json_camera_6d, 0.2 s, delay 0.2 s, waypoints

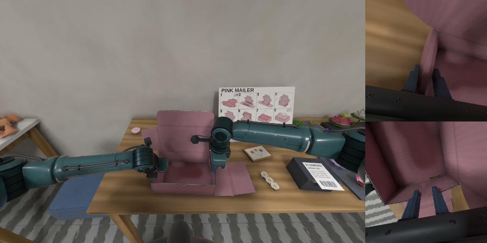R 124 179 560, 1 75 66, 8 -66 75, 26. L -103 207 596, 8 45 89, 100 -3 -7, 28. Base. Camera 559, 0 -80 -60
{"right": {"position": [0.124, 0.179, 0.560], "rotation": [-0.997, -0.045, 0.062, 0.076, -0.662, 0.746], "gripper": 0.026}, "left": {"position": [-0.103, 0.207, 0.596], "rotation": [0.007, -0.890, 0.456, 0.997, -0.028, -0.070], "gripper": 0.028}, "base": [0.000, 0.000, 0.000]}

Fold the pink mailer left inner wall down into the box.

{"right": {"position": [0.125, 0.187, 0.565], "rotation": [-0.997, -0.045, 0.060, 0.075, -0.644, 0.761], "gripper": 0.026}, "left": {"position": [-0.103, 0.213, 0.600], "rotation": [0.009, -0.885, 0.466, 0.997, -0.026, -0.068], "gripper": 0.025}, "base": [0.000, 0.000, 0.000]}
